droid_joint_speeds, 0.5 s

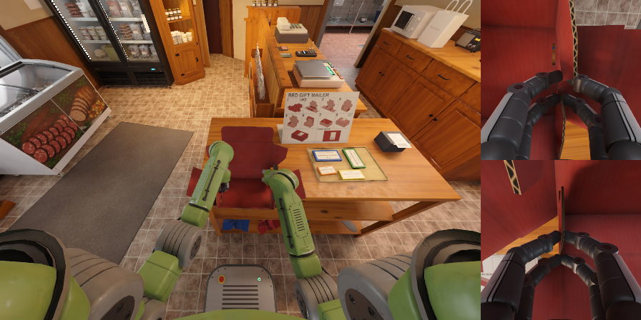R joints -11 -34 55 90 17 -86 -54, 533 -146 945, 63 -2 -77, 2 100 -1, 0, tips 18 -6 147, 18 8 146, -18 6 145, -18 -5 145. L joints -17 -13 71 44 44 -135 -25, 484 102 906, -4 12 -99, 2 99 12, 0, tips 19 11 146, 18 -5 146, -18 -8 146, -18 8 146. Torso joints 760. Base. Head 0 52. Camera 107 0 1600, 62 0 -79, 0 -100 0

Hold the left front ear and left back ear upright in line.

[-0.01, -0.08, -0.08, 0.11, -0.10, 0.23, -0.06, 1.00, 0.000, 0.000, 0.000, 0.000, 0.000, 0.000, 0.000, 0.000, 0.000, 0.000, -0.002, 0.000, -0.14, -0.42, -0.15, 0.67, -0.55, 0.60, -0.29, 1.00, 0.000, -0.009, -0.004, 0.000, 0.011, -0.006, 0.000, 0.015, -0.006, 0.000, -0.015, -0.008, 0.000, 0.000, 0.000, 0.000, 0.00, 0.00]
